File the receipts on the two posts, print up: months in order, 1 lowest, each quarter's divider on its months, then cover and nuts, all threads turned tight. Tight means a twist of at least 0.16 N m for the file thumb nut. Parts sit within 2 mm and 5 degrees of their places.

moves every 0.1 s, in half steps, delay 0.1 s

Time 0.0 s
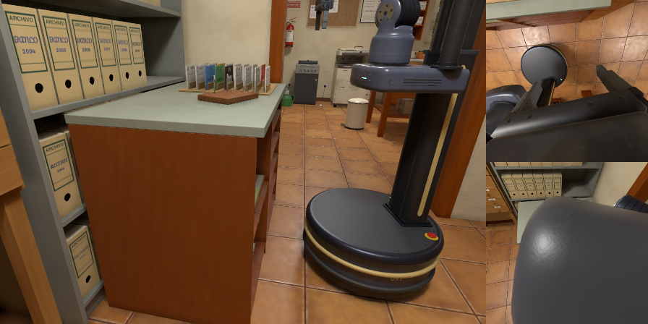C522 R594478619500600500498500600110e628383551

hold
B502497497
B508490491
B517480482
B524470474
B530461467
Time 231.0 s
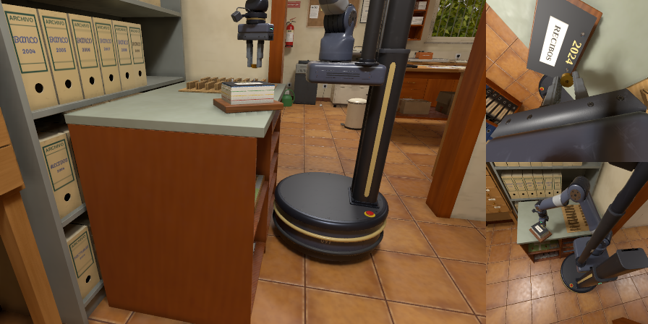C522 R514516498500600500413500549024e561403543

R501528502
R501524502
R501518502
R501510502
R501504502
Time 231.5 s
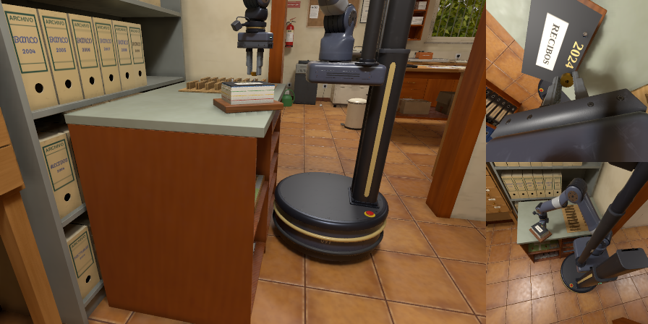C522 R513522498500600500413500549024e559406541

hold
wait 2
R503500501
hold
R503502501
R501504502
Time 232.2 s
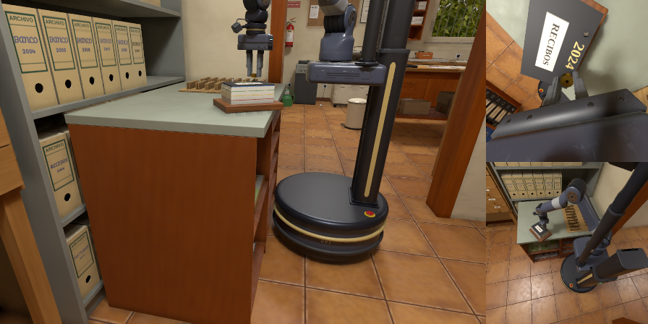C522 R514523498500600500413500549024e559406541

R501506502
R501506502
R501504502
R503504501
R503504501
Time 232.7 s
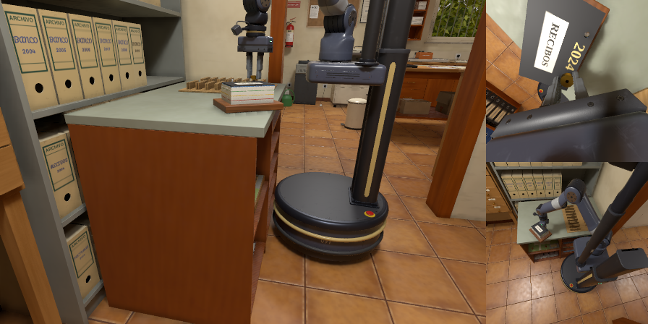C522 R514525498500600500413500549024e558407541

hold
R503500501
hold
hold
R503502501500544500500
R503502501499588498500
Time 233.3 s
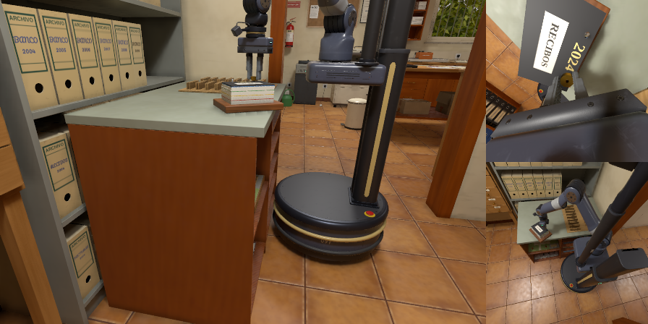C522 R513525498499600500415499553024e558407540

R503502501499604498500
R503500501500604500500
R503500501500604500500
R503500501497604499500
R503500501498606501500
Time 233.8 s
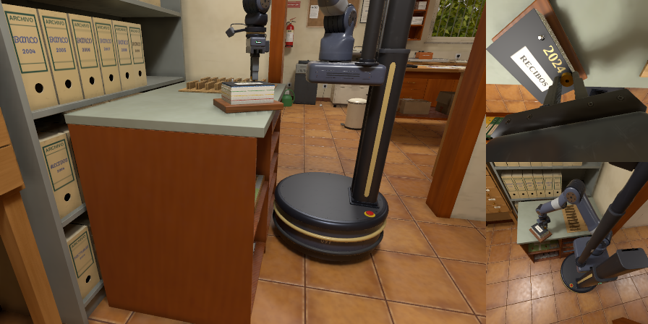C522 R514526498500600501496499600024e558407540

R503500501500604500500
R502500499498602501500
R502500499498602501500
R502500499498604501500
R503500501498604501500
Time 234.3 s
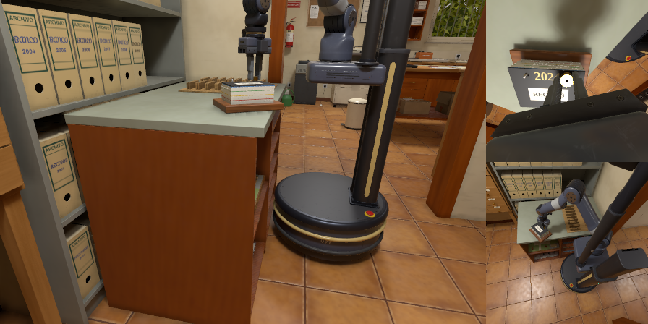C522 R514526498500600501581500558023e558407540

R503500501498604501500
R503500501498602501500
R503500501498604501500
R503500501500596500512
R503500501500558500500
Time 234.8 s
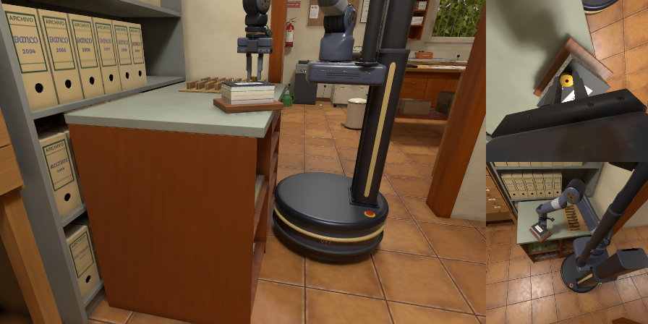C522 R514526498500600500593500464024e558407540

R500500500498520501500
hold
R501498502500500500500
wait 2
R501498502500450500500
R502498503500402500500
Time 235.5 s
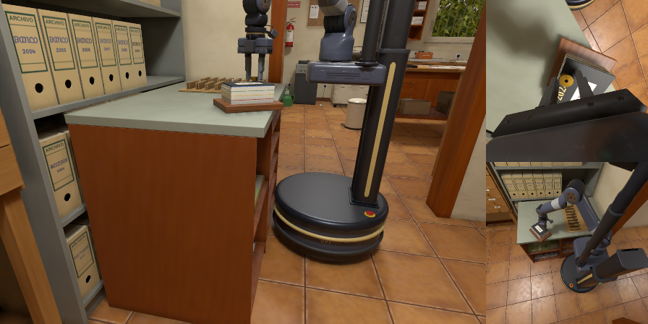C522 R514526498500600500586500449035e558407540

R502498503500386500500
R501498502500386500500
R501498502500386500500
R501498502500384500500
R501498502500384500500
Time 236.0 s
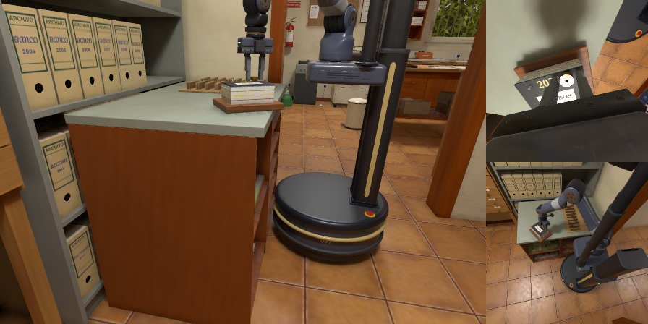C522 R514526498500600501588500547035e558407540

R501498502500384500500
R501498502500386500500
R501500502500386500500
R501500502500386500500
R501498502500384500500
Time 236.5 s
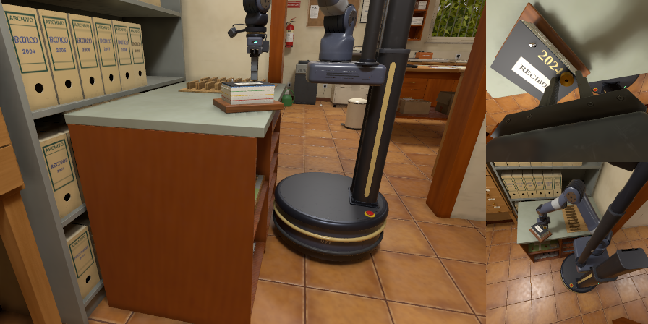C522 R514526498500600500498500600035e558407540

R501498502500384500500
R501498502500384500500
R501498502500384500500
R501498502500386500500
R501500502500384500500
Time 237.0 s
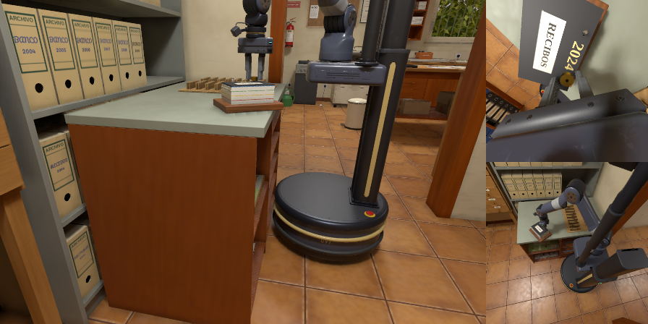C522 R514526498500600500410500543035e558407540

R501500502500384500500
R501498502501386502500
R501498502501386502500
R503498501500384500500
R502498499500384500500
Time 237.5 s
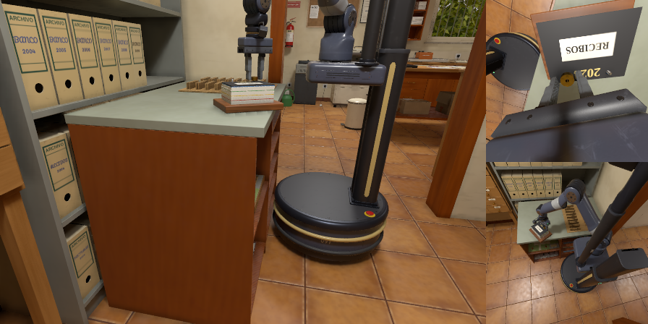C522 R514526498500600501421500439035e558407540

R500498500500386500500
R501500502500386500500
R501500502500384500500
R501498502500392500465
R501498502500432500500
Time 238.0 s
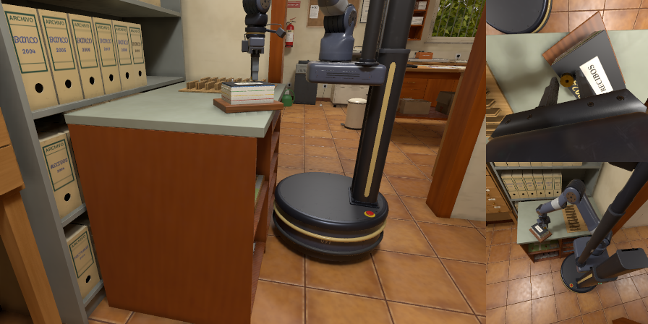C522 R514526498500600501519501402035e558407540

hold
hold
hold
hold
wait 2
R501500502498546501500
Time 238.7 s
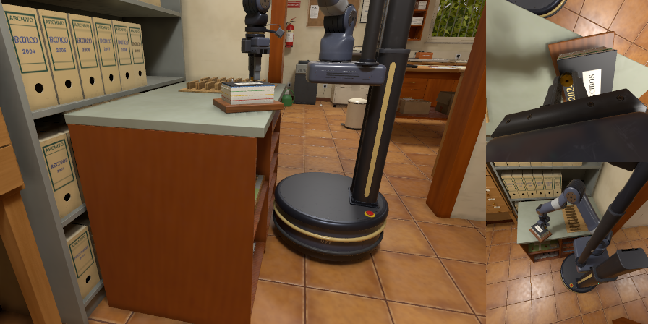C522 R514526498500600501547501412023e558407540

R501500502498590501500
R501500502500606500500
R501498502500608500500
R501498502500606500500
R501498502500608500500
